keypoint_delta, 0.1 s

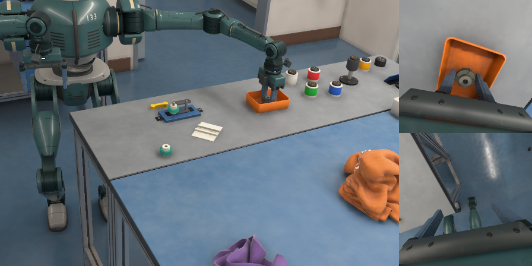R -440 791 1460, 0 100 0, -95 0 -30, 110. L 325 933 1715, 0 100 0, 47 0 -88, 44. Base. Camera 954, 4 54 84, 100 -7 0

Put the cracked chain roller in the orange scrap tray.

L500500500505500490495500509 B500500500
